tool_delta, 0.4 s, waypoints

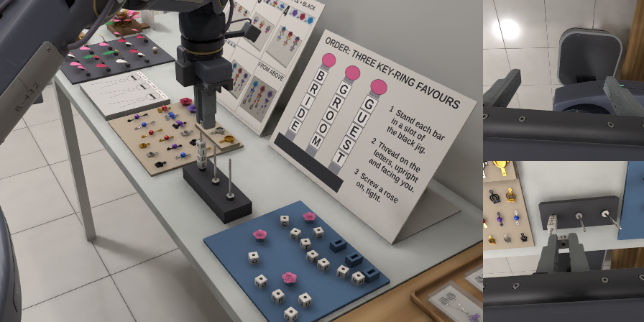R -61 469 828, 0 100 0, 52 0 -85, 13. L -341 385 803, 0 100 0, 42 0 -91, 110. Base. Camera 615, 0 56 83, 100 0 0

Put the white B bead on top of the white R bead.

R500479498500500490494 L500500500 B500500500
